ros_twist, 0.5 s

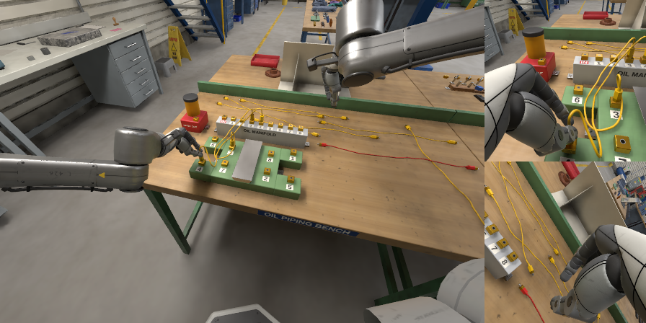R 620 -359 254, -6 -31 -95, 98 -19 0, 12, tips 15 31 135, 17 71 136, 7 47 80, -11 43 71. L 617 60 97, 9 -54 -84, -100 -7 -6, 0, tips 17 -42 133, 18 -58 134, 7 -48 71, -11 -45 62. Base. Head -9 46. Camera 134 -13 535, 69 -10 -72, -15 -99 0

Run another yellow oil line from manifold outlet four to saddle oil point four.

right_twist: {linear: {x: 0.000, y: 0.000, z: 0.000}, angular: {x: 0.00, y: 0.00, z: 0.00}}
right_gripper: {position: 0.012}
right_thumb: {thumb_x: 0.000, thumb_y: 0.000, thumb_z: 0.000}
right_index: {index_x: 0.000, index_y: 0.000, index_z: 0.000}
right_middle: {middle_x: 0.000, middle_y: 0.000, middle_z: 0.000}
right_ring: {ring_x: 0.000, ring_y: 0.000, ring_z: 0.000}
left_twist: {linear: {x: -0.001, y: 0.003, z: -0.009}, angular: {x: 0.00, y: 0.00, z: 0.00}}
left_gripper: {position: 0.000}
left_thumb: {thumb_x: -0.002, thumb_y: 0.020, thumb_z: 0.009}
left_index: {index_x: -0.004, index_y: -0.019, index_z: 0.008}
left_middle: {middle_x: 0.000, middle_y: -0.001, middle_z: -0.004}
left_ring: {ring_x: 0.000, ring_y: -0.001, ring_z: -0.002}
cmd_vel: {linear: {x: 0.000, y: 0.000}, angular: {z: 0.000}}
head: {pan: 0.00, tilt: 0.00}
